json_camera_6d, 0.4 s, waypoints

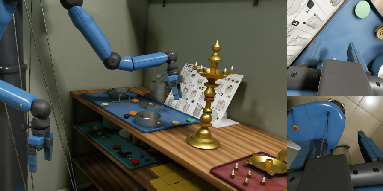R -407 267 1120, -9 97 23, -24 21 -95, 94. L 189 9 1560, 18 98 4, -36 11 -93, 57. Base. Camera 1308, 8 -97 -24
{"right": {"position": [-0.407, 0.267, 1.120], "rotation": [0.967, 0.139, -0.212, -0.238, 0.208, -0.949], "gripper": 0.094}, "left": {"position": [0.189, 0.009, 1.560], "rotation": [0.914, -0.151, -0.377, -0.364, 0.108, -0.925], "gripper": 0.057}, "base": [0.000, 0.000, 0.000]}

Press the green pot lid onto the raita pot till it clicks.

{"right": {"position": [-0.407, 0.267, 1.120], "rotation": [0.967, 0.139, -0.212, -0.238, 0.209, -0.949], "gripper": 0.094}, "left": {"position": [0.227, 0.058, 1.480], "rotation": [0.746, -0.199, -0.635, -0.621, 0.138, -0.772], "gripper": 0.057}, "base": [0.000, 0.000, 0.000]}
